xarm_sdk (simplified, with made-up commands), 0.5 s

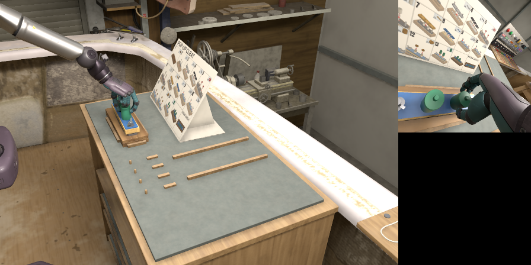R 556 144 117, 1 0 -100, 86 -51 0, 36, tips 14 19 124, 25 70 125, 6 70 125, -10 43 56, -22 42 51. Base. Camera 266 -1140 792, 36 77 -52, 91 -42 0
arm.set_servo_cartesian([555.7, 144.2, 117.5, 179.7, -0.4, 59.6])
arm.set_gripper_position(323)
arm.move_thumb(13.6, 19.0, 124.4)
arm.move_index(25.0, 70.5, 125.1)
arm.move_middle(5.8, 70.5, 125.0)
arm.move_ring(-9.8, 42.7, 56.3)
arm.move_little(-21.8, 41.6, 51.4)
base.move(0.0, 0.0, 0.0)

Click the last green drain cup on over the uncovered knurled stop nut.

arm.set_servo_cartesian([555.7, 144.0, 158.2, 179.8, -0.4, 59.6])
arm.set_gripper_position(435)
arm.move_thumb(14.8, 14.5, 124.5)
arm.move_index(24.6, 78.8, 125.1)
arm.move_middle(5.8, 79.3, 125.0)
arm.move_ring(-9.7, 40.4, 64.3)
arm.move_little(-21.0, 39.2, 58.6)
